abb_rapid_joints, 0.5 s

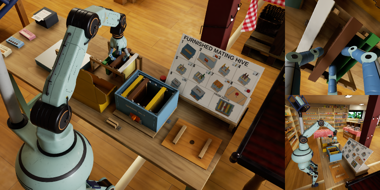R joints -18 42 81 -2 51 -79, 547 183 139, -1 0 -100, -14 99 0, 43, tips 0 -30 147, 25 14 147, -25 15 146. Torso joints 291. Base. Camera -295 -681 1284, 48 40 -78, 64 -77 0
MoveAbsJ [-18.0,41.8,80.5,-2.4,51.4,-78.6], vmax, fine, tool0;
g_MoveTo 42.5;
Set_thumb [0.0,-29.6,146.6];
Set_index [25.3,14.4,146.7];
Set_middle [-25.1,14.6,146.3];
Set_torso [290.7];
Set_base [0.0,0.0,0.0];

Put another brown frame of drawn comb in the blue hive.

MoveAbsJ [-18.2,41.9,80.4,-3.1,51.6,-78.3], vmax, fine, tool0;
g_MoveTo 33.0;
Set_thumb [0.0,-24.6,146.6];
Set_index [21.3,12.5,146.7];
Set_middle [-21.1,12.6,146.3];
Set_base [-0.1,0.0,0.0];
